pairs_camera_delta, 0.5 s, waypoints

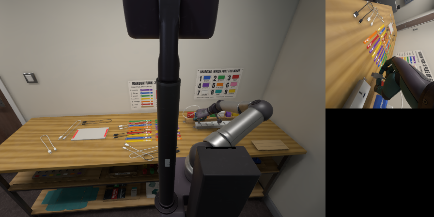R 287 96 1208, -5 48 88, -100 5 -8, 5, tips 18 33 107, 18 60 109, 7 45 62, -10 42 56, -22 42 51. Base. Camera 823, 0 -85 -52

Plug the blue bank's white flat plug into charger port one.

position x=+38 y=-22 z=+72 rotation rx=+29.1 ry=-2.2 rz=+2.4 grip=-5 thumb thumb_x=+2 thumb_y=+20 thumb_z=-12 index index_x=+4 index_y=-19 index_z=-12 middle middle_x=+0 middle_y=+0 middle_z=+0 ring ring_x=+0 ring_y=+0 ring_z=+0 little little_x=+0 little_y=+0 little_z=+0 | base forward=+0 left=+0 turn_left=+0.0
